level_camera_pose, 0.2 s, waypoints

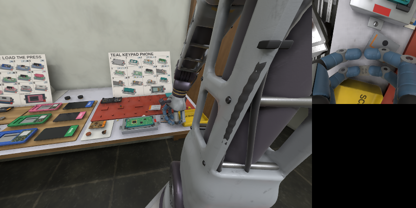R 74 366 384, -15 99 -8, -46 0 89, 2, tips 18 -10 128, 18 7 127, -18 15 130, -18 -15 130. Base. Head -41 34. Camera 368, 0 56 83, 100 0 0
R519591346485599492454500589002t500500500i500500500m500500500r500500500 B500500500 E500500

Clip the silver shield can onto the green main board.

R519590346485598492454500589010t500497503i500506504m500497501r500502501
